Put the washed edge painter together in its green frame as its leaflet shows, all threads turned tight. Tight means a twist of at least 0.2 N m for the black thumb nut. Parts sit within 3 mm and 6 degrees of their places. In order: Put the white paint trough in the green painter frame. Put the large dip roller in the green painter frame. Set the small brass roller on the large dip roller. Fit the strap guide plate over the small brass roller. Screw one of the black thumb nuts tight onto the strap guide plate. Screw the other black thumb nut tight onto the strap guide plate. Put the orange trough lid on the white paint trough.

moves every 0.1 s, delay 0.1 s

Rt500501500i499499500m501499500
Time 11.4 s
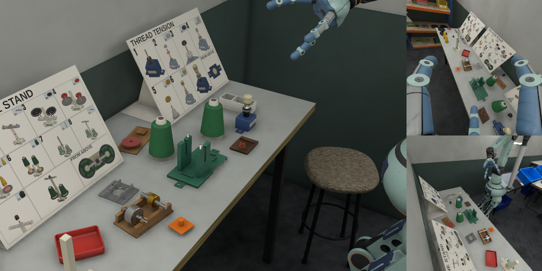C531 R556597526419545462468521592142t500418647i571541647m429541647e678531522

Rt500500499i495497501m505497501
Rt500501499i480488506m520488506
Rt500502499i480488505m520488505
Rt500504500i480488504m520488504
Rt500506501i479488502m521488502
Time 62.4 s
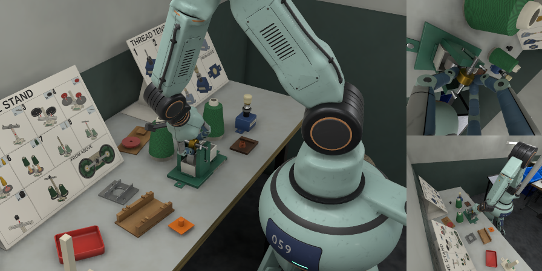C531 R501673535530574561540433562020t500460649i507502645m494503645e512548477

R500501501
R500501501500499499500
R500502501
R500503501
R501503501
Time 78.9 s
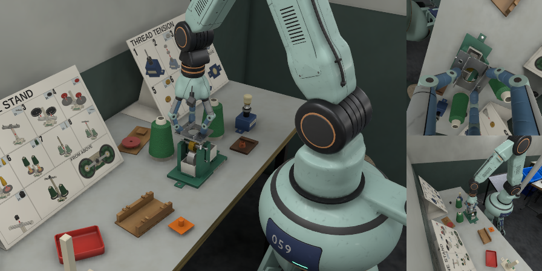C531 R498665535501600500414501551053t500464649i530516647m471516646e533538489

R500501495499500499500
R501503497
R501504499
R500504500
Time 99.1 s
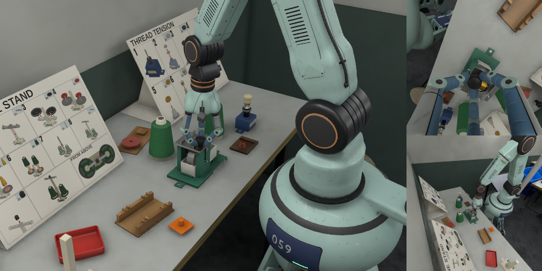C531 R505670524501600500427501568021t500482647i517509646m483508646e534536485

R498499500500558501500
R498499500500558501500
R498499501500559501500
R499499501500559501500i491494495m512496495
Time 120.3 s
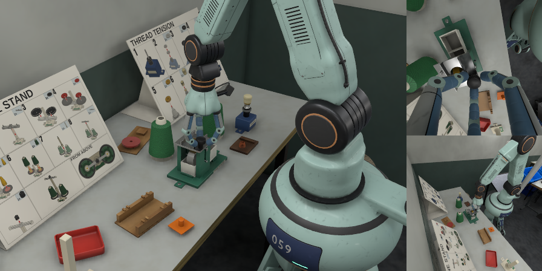C531 R505669524501600500516499401025t500480647i518510647m481510648e535536485

R500500500500523500500t500501500i495498500
R500500500500542500500t500503498i496498498m506496497
R500500500500551500500t500508496i490495494m513492494
R500500500500552500500t500514493i484492490m519488490
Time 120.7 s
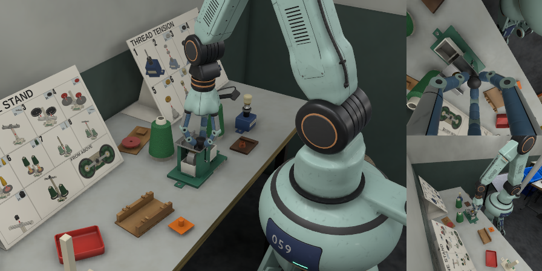C531 R505669524501600500464500407022t500481646i516508647m483511647e535536485

R500500500500552500500t500515492i481491488m520486488
R500500500500552500500t500515493i481491489
R500499500500553500500
R500499501500553500500
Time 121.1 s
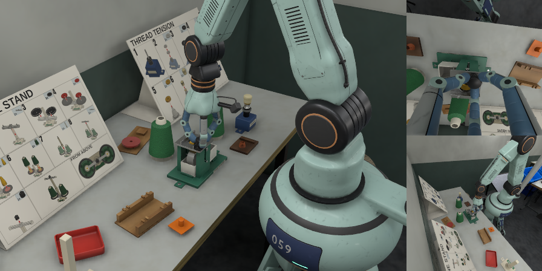C531 R505669524501600500409501459020t500482646i516508646m484510647e535536485

R500499501500552500500i481492489
R500499501500552500500
R500499501500553500500
R500499501500552500500
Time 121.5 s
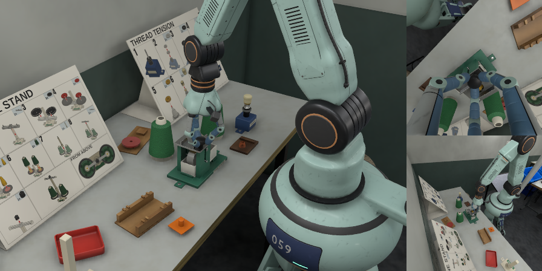C531 R505669523501600500407501537020t500482646i516508646m484510647e535536485

R501499501500552500500
R501499501500553500500i480492489m518486489
R501499501500552500500
R501499501500552500500
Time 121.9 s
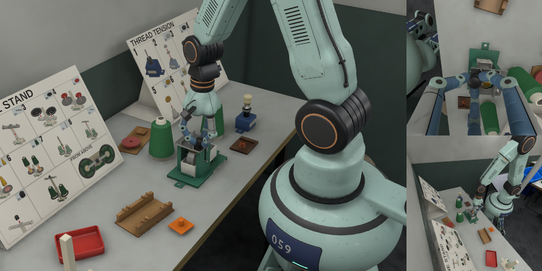C531 R504670524502600500460501592020t500482646i516508646m485510646e534536485

R501499501500552501500
R501499501500552501500i479493489m517485489
R501499501500553500500
R501499501500553500500
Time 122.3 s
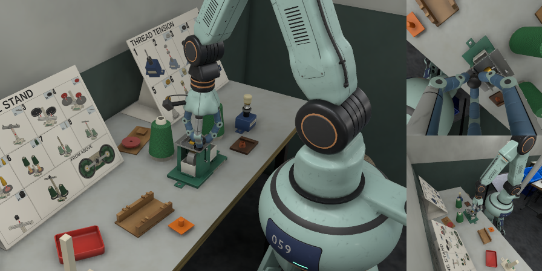C531 R504670524501600500537500593020t500482646i516508646m484509646e534536485

R501499500500552500500
R501499500500553500500
R501499500500553500500
R501499500500553500500i478495489m516484490
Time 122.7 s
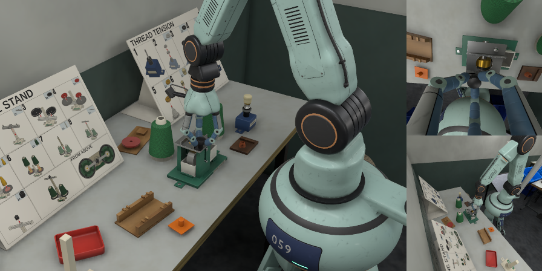C531 R504670524501600500592499540020t500482646i517506646m486511646e535536485

R501499501500553500500
R501499500500553500500i476500489m513479489
R501499499500553499500i477503490m511476489
R501499500500550499500i476506490m510474489
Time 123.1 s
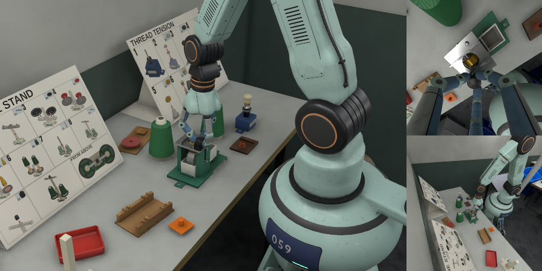C531 R504670524501600500593499464020t500482646i518501645m488515647e534536485

R501499500500532500500
R500499499
R499499498500503500500t501516492i478507491m510473488
hold
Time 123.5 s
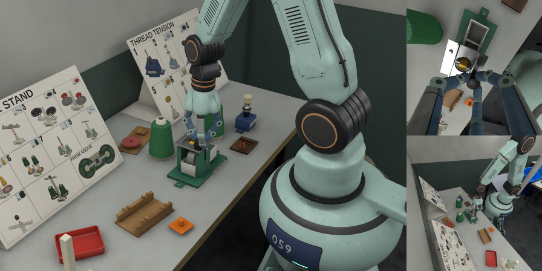C531 R505670524501600499579499439019t500482646i515502645m488515646e535536485

hold
R500500499500500500500
hold
Rt501515492
hold
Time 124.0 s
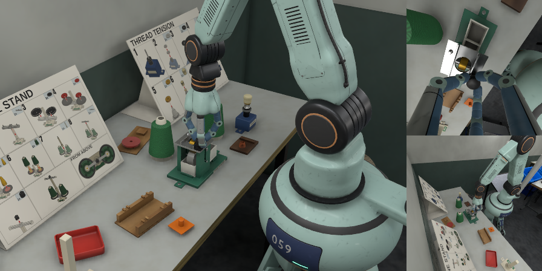C531 R505670524501600499580499439019t500482646i515503645m488515646e535536485

R500500500500500500500
hold
Rt501516492
hold
Rt501515493i480504492m511475488
Rt501507497i491500497m507488495
Rt500499500i501500500m500500501
Rt500498500i502502500m498501500
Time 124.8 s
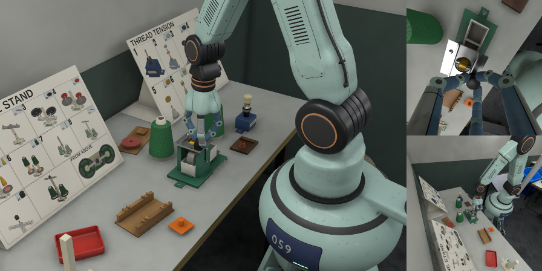C531 R505670524501600499580499440020t500481646i515502645m488516647e535536485

Rt500496500i503503500m495501500
Rt500493500i506507501m491501500
Rt500493500i507509501m490501499
Rt500496500i504508501m493497500
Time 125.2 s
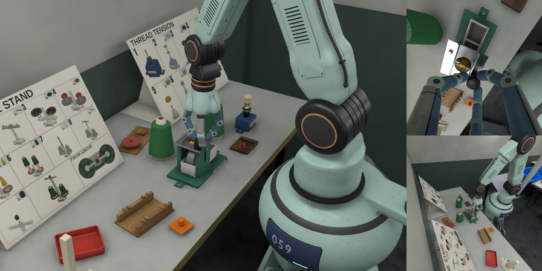C531 R505670524501600499580499439031t500476646i520506645m482517647e535536485

hold
R499492500500497500500
R498479501501492501500m500498500
R492471506503481503500
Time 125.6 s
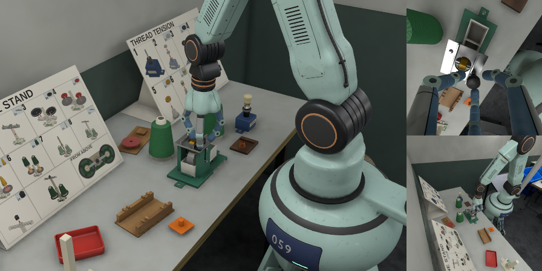C531 R505667524501600500582499442037t500473646i523513646m477515647e538535483

R483470512507467506500
R477474516511459507500
R475481518514458507500
R475488518516457506500
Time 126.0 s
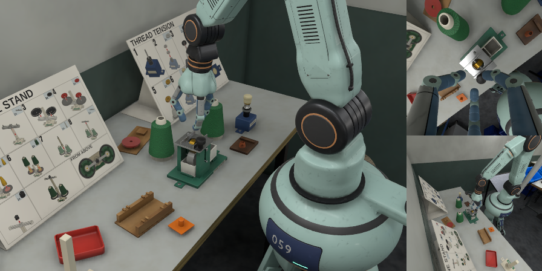C531 R497655530490599509599511489037t500473646i523513646m477514647e543532477

R475492518517457504500
R476495517517457501500
R476497517517456498500
R476499517516457496500
